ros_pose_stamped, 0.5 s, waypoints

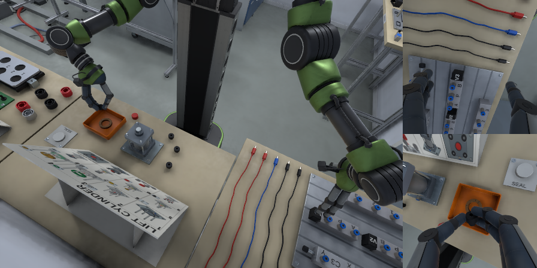R 417 -214 90, 34 26 -90, 29 -94 -16, 10, tips 0 -14 144, 12 11 145, -12 16 147. L 442 593 141, 0 0 -100, -100 0 0, 126, tips 0 75 145, 12 -74 147, -12 -74 147. Base. Camera 807 267 726, -56 -12 -82, -35 93 10
right_pose: {position: {x: 0.4173, y: -0.2143, z: 0.0904}, orientation: {x: -0.967, y: -0.129, z: -0.191, w: 0.107}}
right_gripper: {position: 0.0103}
right_thumb: {thumb_x: 0.0000, thumb_y: -0.0139, thumb_z: 0.1444}
right_index: {index_x: 0.0115, index_y: 0.0110, index_z: 0.1453}
right_middle: {middle_x: -0.0115, middle_y: 0.0162, middle_z: 0.1472}
left_pose: {position: {x: 0.4419, y: 0.5933, z: 0.1407}, orientation: {x: 0.707, y: -0.707, z: 0.000, w: 0.001}}
left_gripper: {position: 0.1261}
left_thumb: {thumb_x: 0.0000, thumb_y: 0.0752, thumb_z: 0.1454}
left_index: {index_x: 0.0115, index_y: -0.0741, index_z: 0.1465}
left_middle: {middle_x: -0.0115, middle_y: -0.0741, middle_z: 0.1465}
base: {forward: 0.0000, left: 0.0000, turn_left: 0.000}

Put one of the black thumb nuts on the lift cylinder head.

right_pose: {position: {x: 0.4421, y: -0.1070, z: 0.1271}, orientation: {x: -0.859, y: -0.218, z: -0.428, w: 0.178}}
right_gripper: {position: 0.0006}
right_thumb: {thumb_x: 0.0000, thumb_y: -0.0034, thumb_z: 0.1399}
right_index: {index_x: 0.0115, index_y: 0.0073, index_z: 0.1442}
right_middle: {middle_x: -0.0115, middle_y: 0.0007, middle_z: 0.1408}
base: {forward: 0.0001, left: 0.0000, turn_left: 0.001}
